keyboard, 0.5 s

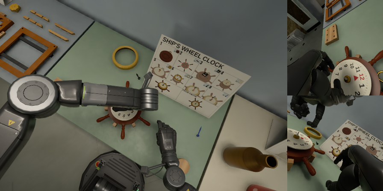R 109 692 70, -9 87 48, 2 -48 87, 30, tips 14 16 125, 15 77 125, 6 43 74, -10 40 66, -22 39 59. L -56 658 180, 0 100 0, 97 0 -23, 15, tips 18 -26 106, 17 -69 108, 6 -43 74, -10 -40 66, -21 -39 59. Base. Camera 788, 6 95 32, 100 -6 0

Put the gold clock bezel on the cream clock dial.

R> r1 s4 x1 L> d1 r2 s4 B 16 21 0.0
